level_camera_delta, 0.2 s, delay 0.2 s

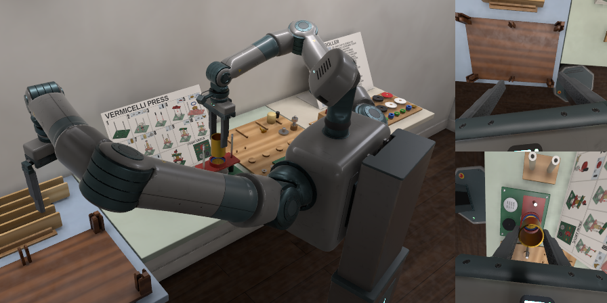R -9 904 1427, 0 100 0, -61 0 79, 54. L -383 739 906, 0 100 0, 64 0 77, 128. Base. Camera 1080, 1 56 83, 100 -3 0

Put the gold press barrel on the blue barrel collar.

R498510498500500500494 L500500499 B500500500
